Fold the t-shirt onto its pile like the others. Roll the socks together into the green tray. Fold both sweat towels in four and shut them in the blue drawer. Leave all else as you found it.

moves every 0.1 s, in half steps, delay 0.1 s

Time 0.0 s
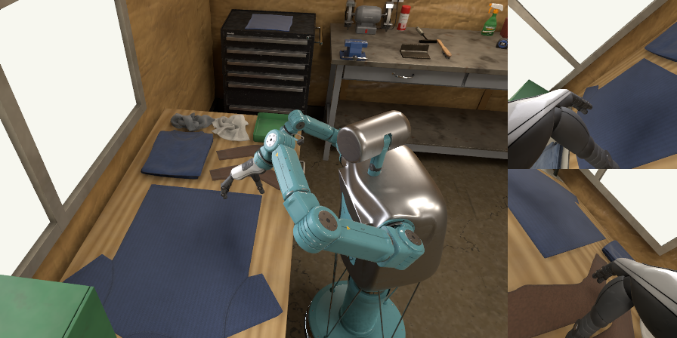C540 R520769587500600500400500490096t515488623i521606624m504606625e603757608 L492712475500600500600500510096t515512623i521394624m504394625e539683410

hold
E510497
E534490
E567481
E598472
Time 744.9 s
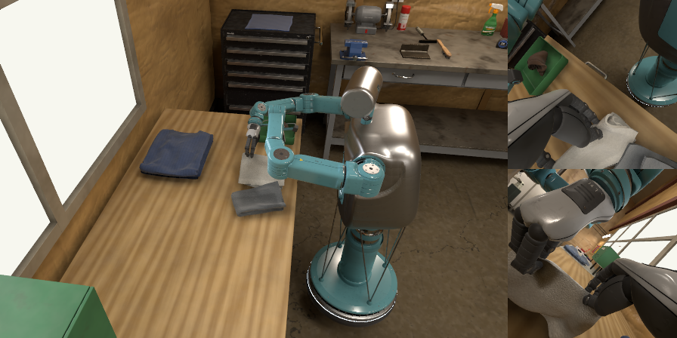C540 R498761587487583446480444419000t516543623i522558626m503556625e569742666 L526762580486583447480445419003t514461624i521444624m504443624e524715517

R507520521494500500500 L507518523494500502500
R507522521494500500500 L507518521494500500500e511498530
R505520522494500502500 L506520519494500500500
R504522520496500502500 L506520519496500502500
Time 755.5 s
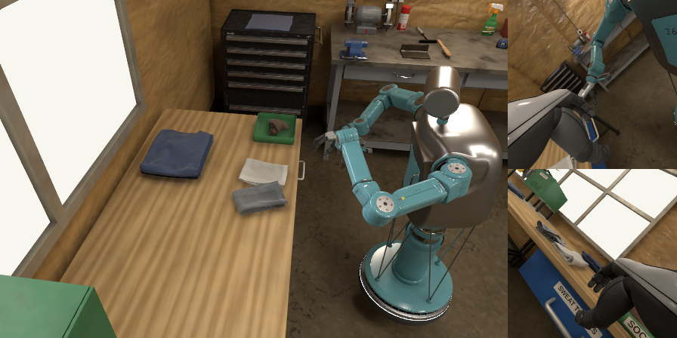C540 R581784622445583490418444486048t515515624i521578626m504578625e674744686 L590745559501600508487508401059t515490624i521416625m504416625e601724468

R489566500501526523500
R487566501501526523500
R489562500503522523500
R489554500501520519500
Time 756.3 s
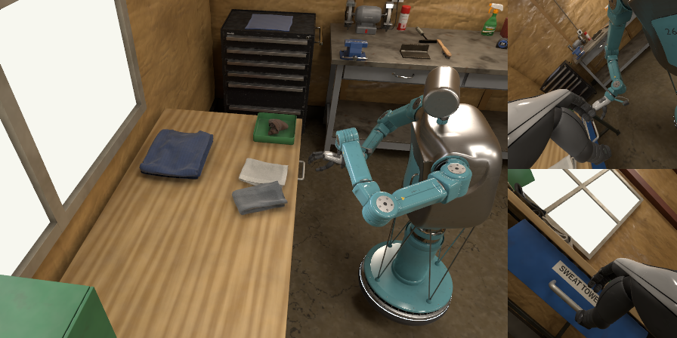C540 R576806623424565509436424508047t515516624i521577626m504578625e674771669 L590745559501600508487508401059t515490624i521416625m504416625e601724468

hold
R498502501m500499500e493496503
R494504502i500499500
R488510503t500501500
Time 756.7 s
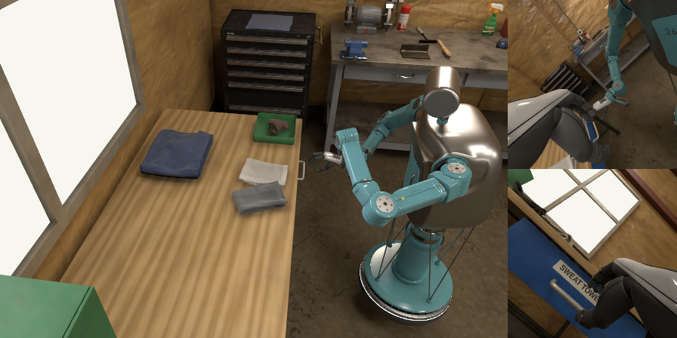C540 R576806623424564510436423508047t515516624i521577626m504578625e674771669 L590745559501600508487508401059t515490624i521416625m504416625e601724468

R484514502
R480516504m500499500
R478518505t500502500i500499500m500498500
R477520503t500504500i500496500
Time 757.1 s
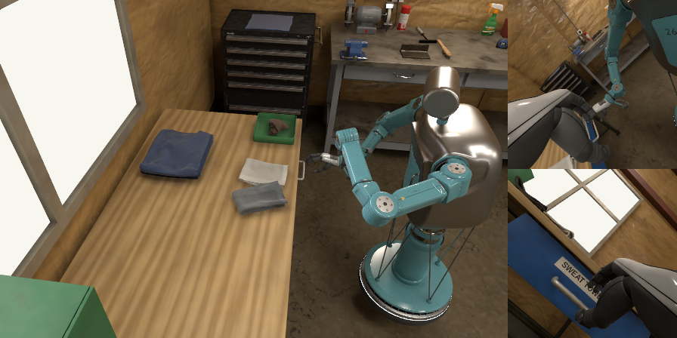C540 R573809624424564510436423508045t515517624i521576626m504577625e672772667 L590745559501600508487508401059t515490624i521416625m504416625e601724468

R477522503t500502500i500499500
R477520503
R478520505i500501500m500499500
R480518504
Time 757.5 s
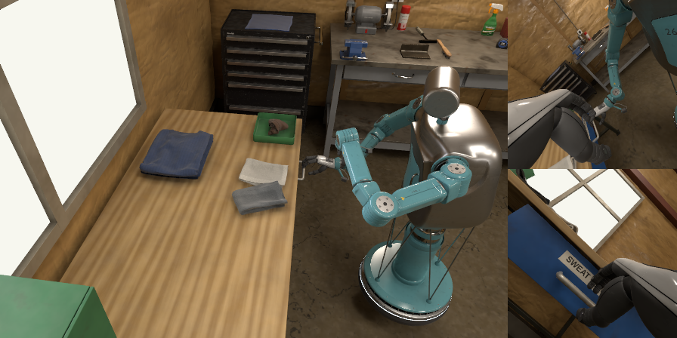C540 R568813624424564510436423508041t515519624i521575626m504575625e669774665 L590745559501600508487508401059t515490624i521416625m504416625e601724468

R482516503
R487510501
R492506501
hold
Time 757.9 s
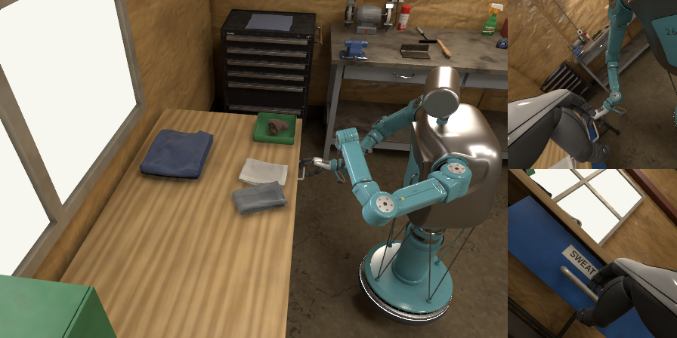C540 R564817625424564510436423508041t515519624i521575626m504574625e667775662 L590745559501600508487508401059t515490624i521416625m504416625e601724468

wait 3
Rt500503500i500497500m500497500
Rt500507499i500495499m500498500
Rt500502500i500498500
Rt500507499i500495499m500498499
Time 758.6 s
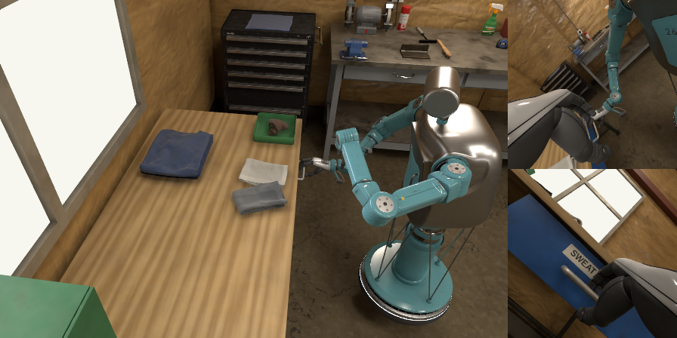C540 R564817625424564510436423508036t515522624i521572625m504572625e666775662 L590745559501600508487508401059t515490624i521416625m504416625e601724468

Rt500501500i500498500m500497500
Rt500502500m500499500
Rt501510498i500493499m500496500
Rt500501500i500499500m500499500
Rt500508498i500495499m500497499
Rt499497501i500501500m500501500
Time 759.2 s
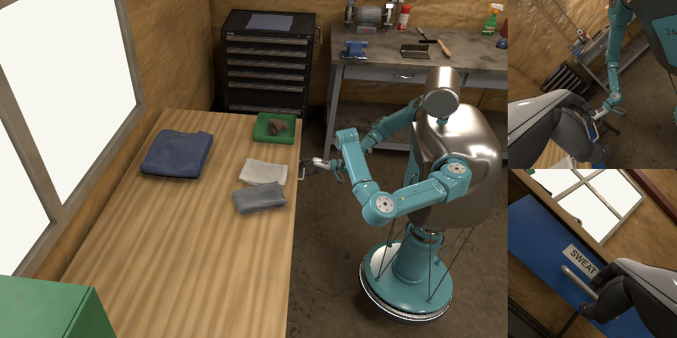C540 R564817625424564510436423508021t516531623i521565625m504568625e666775662 L590745559501600508487508401059t515490624i521416625m504416625e601724468

Rt500506499i500495499m500498500
Rt499496502i500501501m500499501
Rt500498501i500500501m500496501
Rt500506498i500497499m500497499
Rt502520493i500487496m500494497
Rt500501501i500498501m500497500
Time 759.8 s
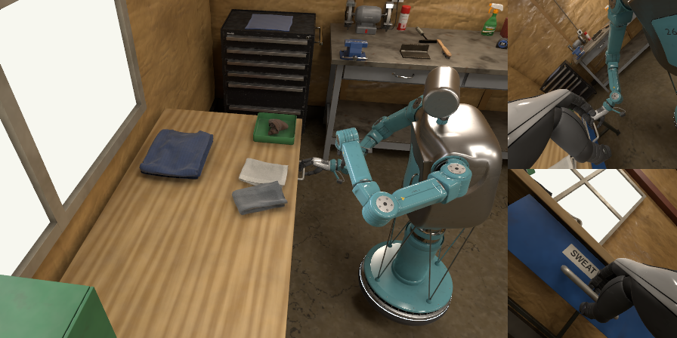C540 R564817625424564510436423508019t515531624i521564625m504565625e666775662 L590745559501600508487508401059t515490624i521416625m504416625e601724468

Rt500504499i500497499m500497500
Rt501513495i499489496m500495499
Rt502520491i499485494m500492497
Rt503522489i499482492m500491496
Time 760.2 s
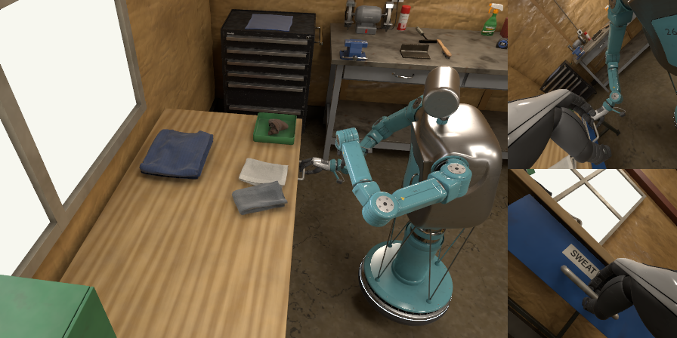C540 R564817625424564510436423508003t516542621i521559624m504561624e666775662 L590745559501600508487508401059t515490624i521416625m504416625e601724468

Rt503522488i499481491m501491496
Rt503520490i499482492m501493497
Rt502516493i501484494m500495499
Rt502514494i504487496m500498500
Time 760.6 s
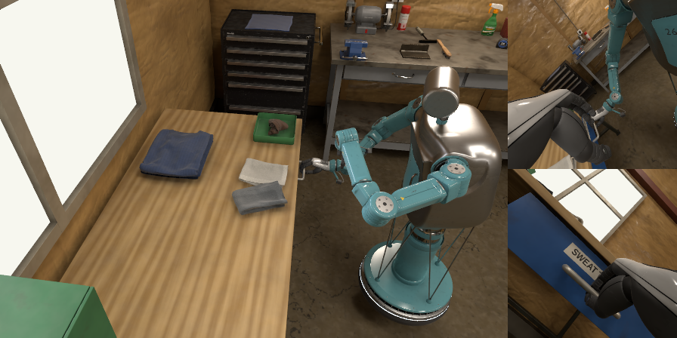C540 R563818625424565510436424508000t515546620i517555622m505555622e666775661 L590745559501600508487508401059t515490624i521416625m504416625e601724468

R504494500500500500500t503520490i503483493m500496499
Rt502519490i500483492
Rt502522488i496481491m500495498
Rt502523487i492484492
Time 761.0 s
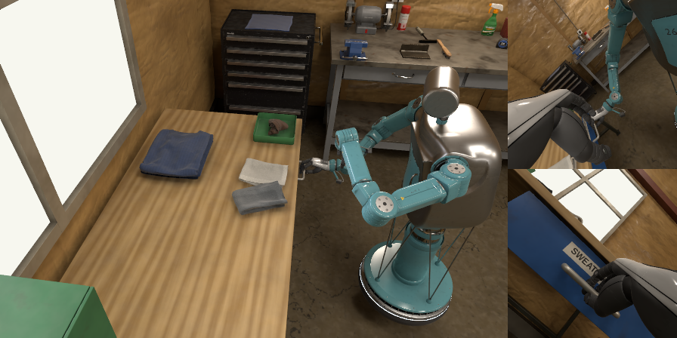C540 R563818626425565510436424509000t517546620i528553623m504553622e666775662 L590745559501600508487508401059t515490624i521416625m504416625e601724468

Rt503525486i493481491m500495498
Rt505524487i499479490m500493497
Ri500478489
Rt506525486i499477488m501492496
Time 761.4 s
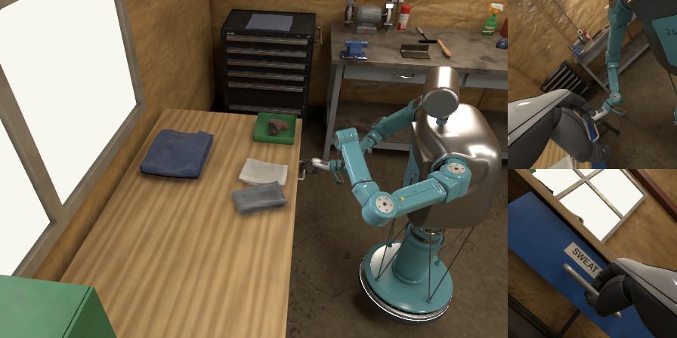C540 R563818625425565510435424508000t514547620i521555624m504552623e666775661 L590745559501600508487508401059t515490624i521416625m504416625e601724468

hold
hold
R508492499t505526485i499478489
R513492499
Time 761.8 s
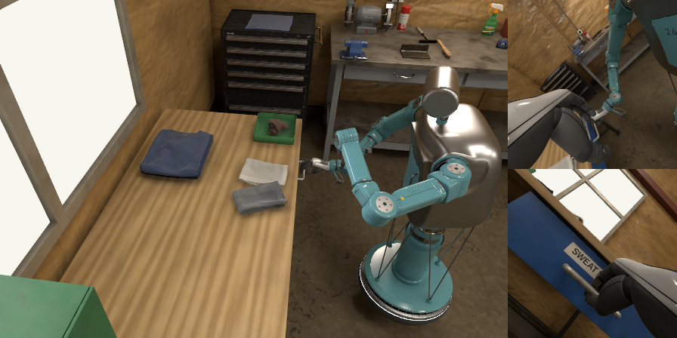C540 R563818625425565510435424508000t515547620i520554624m504551623e666775661 L590745559501600508487508401059t515490624i521416625m504416625e601724468

R516492498
R518492497
R518492497
R518492497
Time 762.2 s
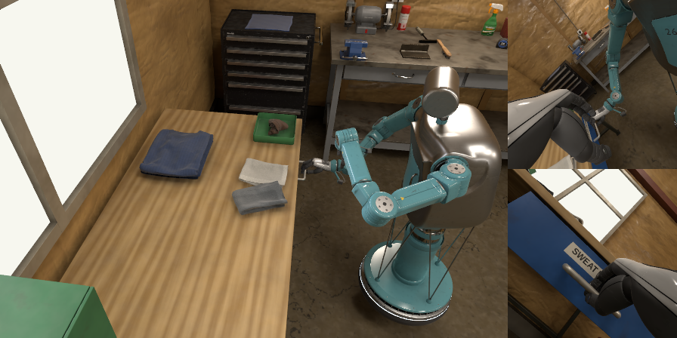C540 R565818625425565510435424508000t515548620i521555624m504551623e667775662 L590745559501600508487508401059t515490624i521416625m504416625e601724468

R521492498
R521492498
R518492497
R514492498
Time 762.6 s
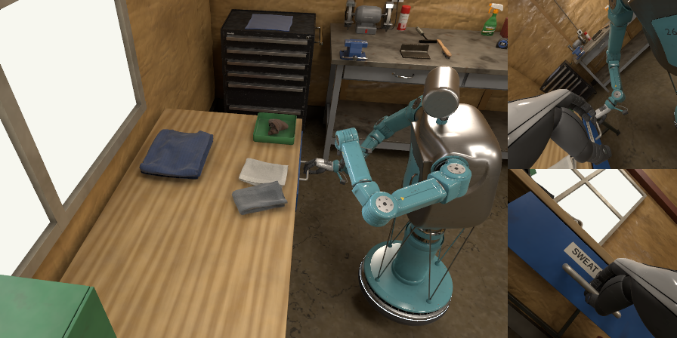C540 R568818625425565510435424508000t515548620i521555624m504551623e669775663 L590745559501600508487508401059t515490624i521416625m504416625e601724468

R514492498
R516492498
R516492498
R516492498
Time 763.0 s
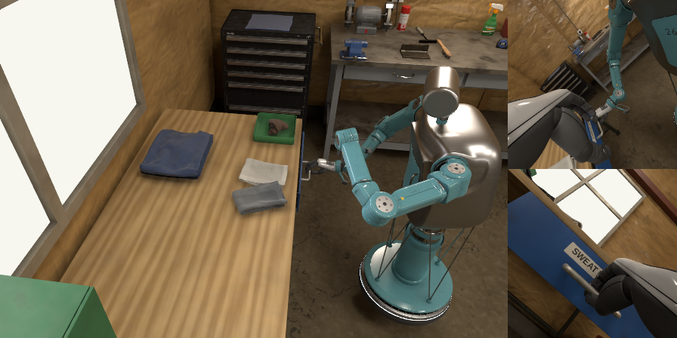C540 R570818624425565510435424508000t515548620i521555624m504551623e670775663 L590745559501600508487508401059t515490624i521416625m504416625e601724468

R516492498
R516492498
R516492498
R514492498
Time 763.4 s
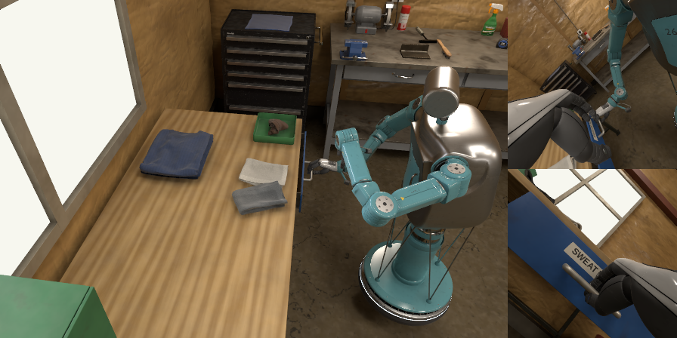C540 R573818624425565510435424508000t515548620i521555624m504551623e672775664 L590745559501600508487508401059t515490624i521416625m504416625e601724468

R514492498
R516492498
R516492498
R516492498
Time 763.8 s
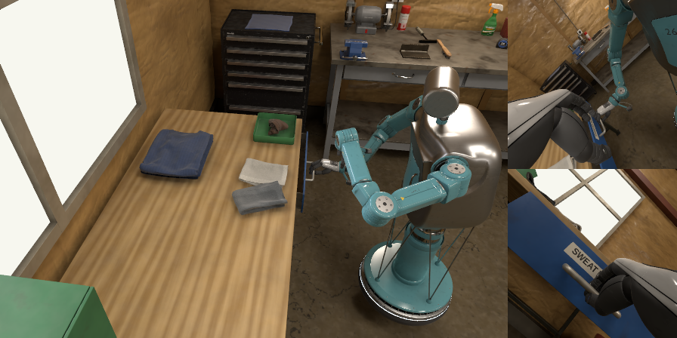C540 R575818624425565510435424508000t515548620i521554624m504551623e674775665 L590745559501600508487508401059t515490624i521416625m504416625e601724468

R516492498
R516492498
R516492498
R516492498
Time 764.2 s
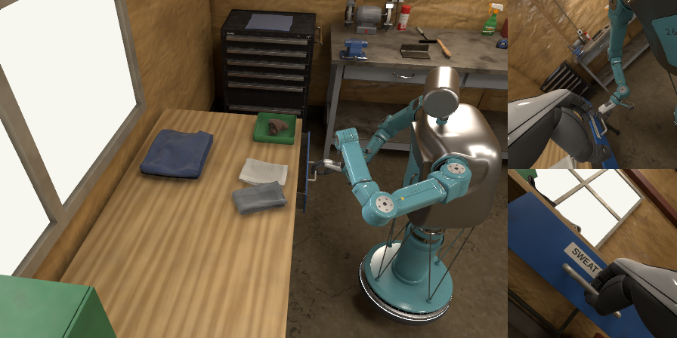C540 R578818623425565510435424508000t515548620i521555624m504551623e675775665 L590745559501600508487508401059t515490624i521416625m504416625e601724468

R516492498
R516492498
R516492498
R516492498
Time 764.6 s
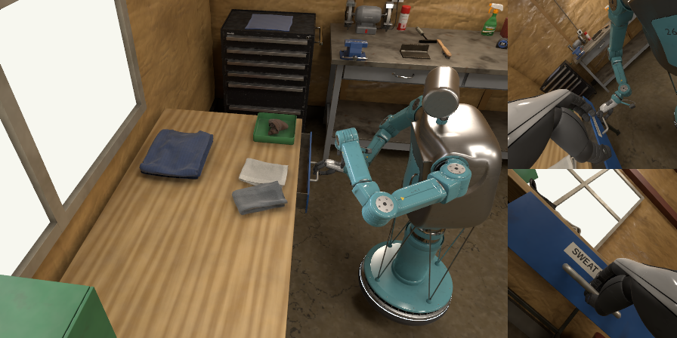C540 R580818623425565510435424508000t515548620i521555624m504551623e677775666 L590745559501600508487508401059t515490624i521416625m504416625e601724468

R514492498
R514494498
R516494498
R517492499
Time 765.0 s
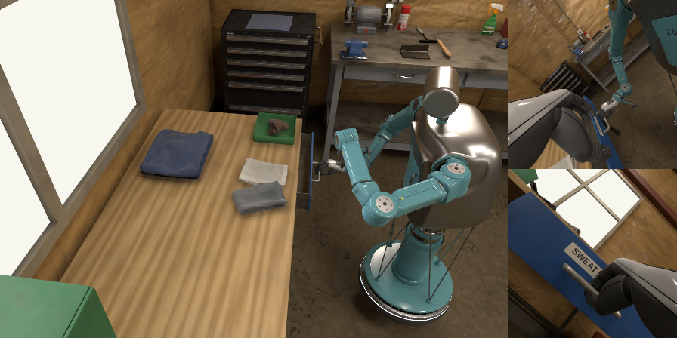C540 R582818623425565510436424508000t515548620i521555624m504551623e678775666 L590745559501600508487508401059t515490624i521416625m504416625e601724468

R517492499
R516494498
R516494498
R516492498
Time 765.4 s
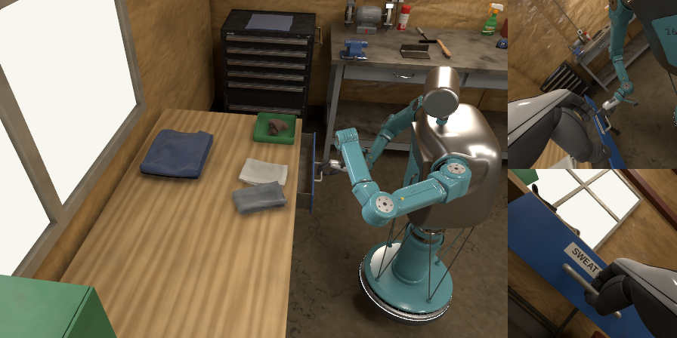C540 R585818622425565510436424508000t515548620i521555624m504551623e680775667 L590745559501600508487508401059t515490624i521416625m504416625e601724468

R516492498
R516494498
R517494499
R517494499
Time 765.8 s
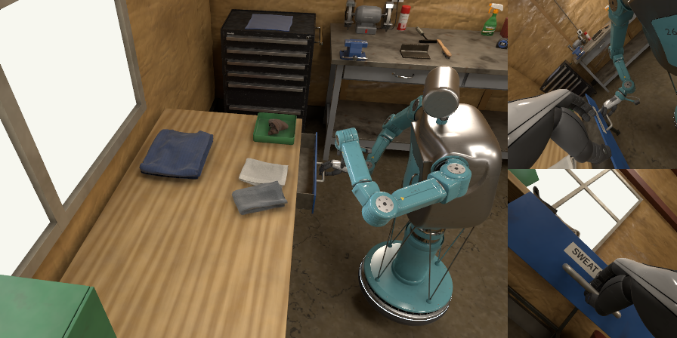C540 R588818622425565510436424508000t515548620i521555624m504551623e681774667 L590745559501600508487508401059t515490624i521416625m504416625e601724468

R514494498
R514494498
R517494499
R517494499
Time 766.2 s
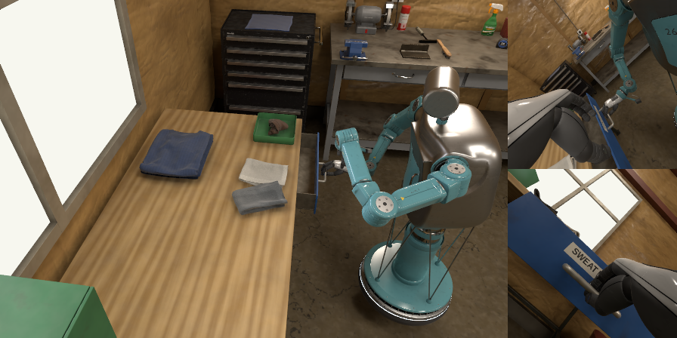C540 R590818622425565510436424508000t515548620i521555624m504551623e682774667 L590745559501600508487508401059t515490624i521416625m504416625e601724468

R517494499
R514494498
R516494498
R517494499
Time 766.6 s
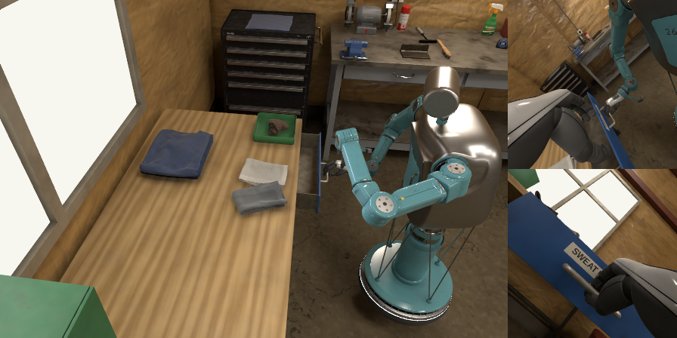C540 R592818621425565510436424508000t515548620i521555624m504551623e684774668 L590745559501600508487508401059t515490624i521416625m504416625e601724468

R517494499
R517494499
R514494498
R514494498
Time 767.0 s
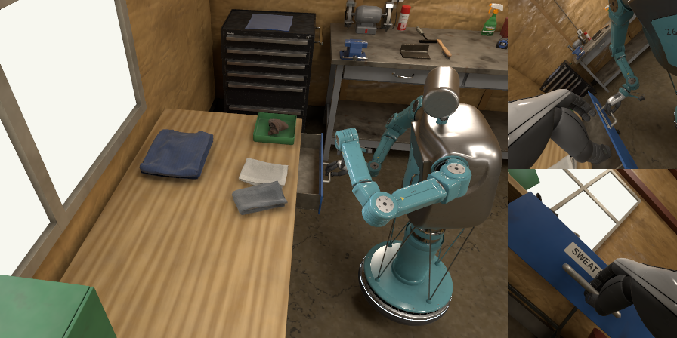C540 R595818621425565510436424508000t515548620i521555624m504551623e685774668 L590745559501600508487508401059t515490624i521416625m504416625e601724468

R517494499
R517494499
R517494499
R517494499
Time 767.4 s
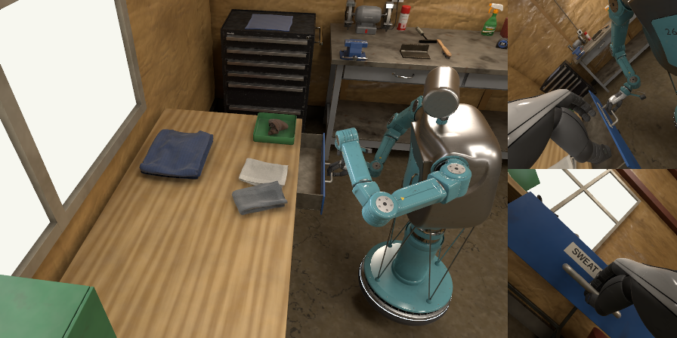C540 R597818621425565510436424508000t515548620i521555624m504551623e687774668 L590745559501600508487508401059t515490624i521416625m504416625e601724468

R517494499
R517494499
R515494500
R515494500
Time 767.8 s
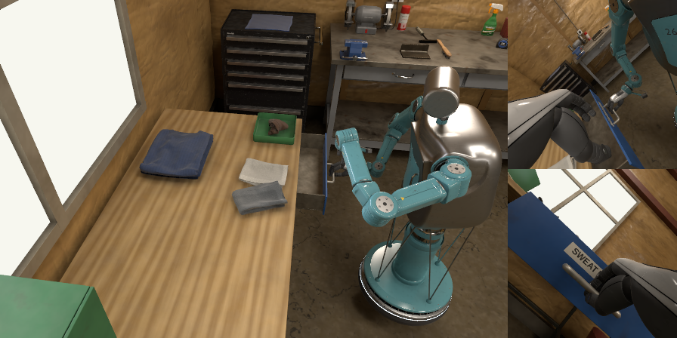C540 R600818620425565510436424508000t515548620i521555624m504551623e688773669 L590745559501600508487508401059t515490624i521416625m504416625e601724468

R517494499
R517494499
R517494499
R517494499
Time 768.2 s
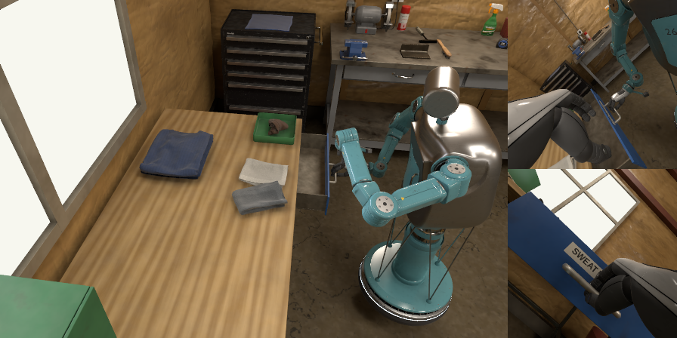C540 R602818620425565510435424508000t515548620i521555624m504551623e689773669 L590745559501600508487508401059t515490624i521416625m504416625e601724468

R517494499
R517494499
R515494500
R515494500
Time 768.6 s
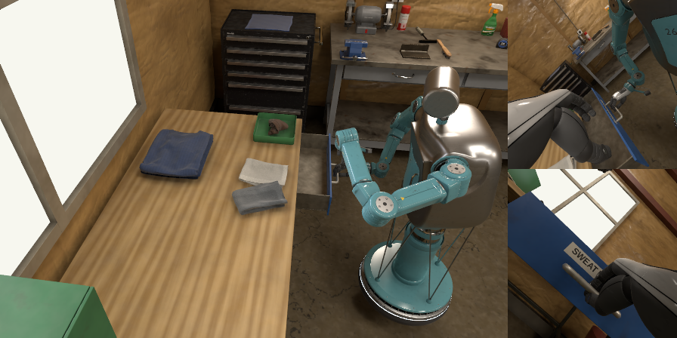C540 R605818620425565510436424508000t515548620i521555624m504551623e691773669 L590745559501600508487508401059t515490624i521416625m504416625e601724468

R515494500
R517494499
R517494499
R517494499
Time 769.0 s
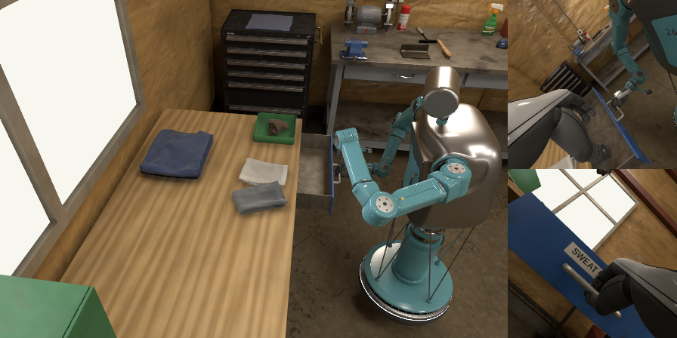C540 R607818619425565510436424508000t515548620i521555624m504551623e692773669 L590745559501600508487508401059t515490624i521416625m504416625e601724468

R517494499
R517494499
R515494500
R515494500
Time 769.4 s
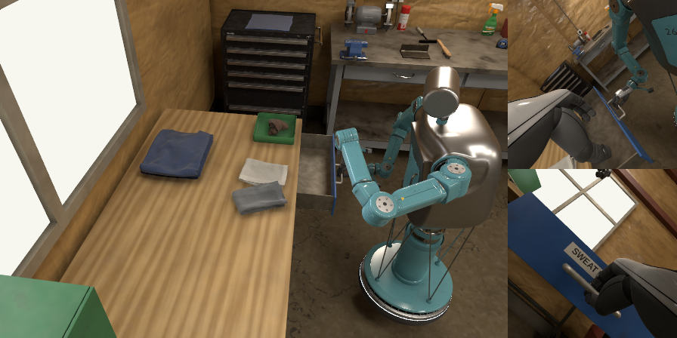C540 R610818619425565510436424508000t515548620i521555624m504551623e693772669 L590745559501600508487508401059t515490624i521416625m504416625e601724468

R517494499
R517494499
R517494499
R517494499
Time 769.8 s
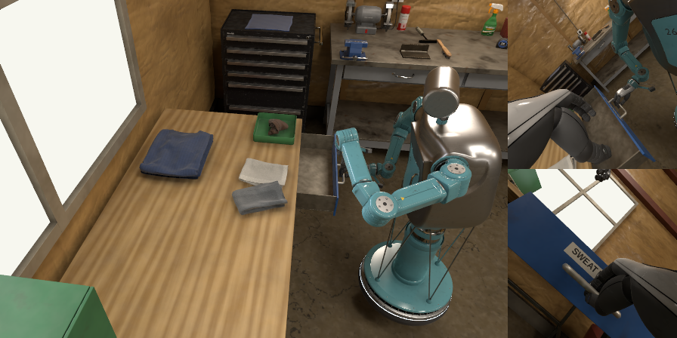C540 R612818619425565510436424508000t515548620i521555624m504551623e694772670 L590745559501600508487508401059t515490624i521416625m504416625e601724468

R517494499
R517494499
R515494500
R517494499
